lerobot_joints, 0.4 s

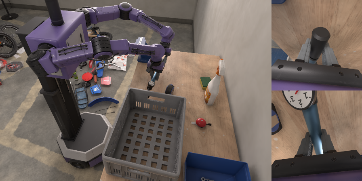R joints 107 -15 40 49 126 73 123, 581 71 940, 1 8 -100, -98 18 0, 26. L joints 92 39 72 65 -32 -84 -58, 606 214 939, -7 -42 -91, 99 -17 0, 32. Torso joints 790. Camera 636 -858 1742, -13 69 -71, 98 20 1
{"right_j1.pos": 106.8, "right_j2.pos": -15.1, "right_j3.pos": 39.7, "right_j4.pos": 49.0, "right_j5.pos": 125.6, "right_j6.pos": 73.0, "right_j7.pos": 122.7, "right_grip.pos": 28, "left_j1.pos": 92.0, "left_j2.pos": 39.4, "left_j3.pos": 72.4, "left_j4.pos": 65.1, "left_j5.pos": -31.6, "left_j6.pos": -84.4, "left_j7.pos": -58.4, "left_grip.pos": 34, "t1.pos": 790.0}

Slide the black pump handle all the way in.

{"right_j1.pos": 106.9, "right_j2.pos": -15.0, "right_j3.pos": 39.8, "right_j4.pos": 49.2, "right_j5.pos": 125.6, "right_j6.pos": 72.8, "right_j7.pos": 122.7, "right_grip.pos": 0, "left_j1.pos": 92.3, "left_j2.pos": 39.2, "left_j3.pos": 72.3, "left_j4.pos": 65.7, "left_j5.pos": -31.8, "left_j6.pos": -84.1, "left_j7.pos": -58.2, "left_grip.pos": 61, "t1.pos": 790.1}
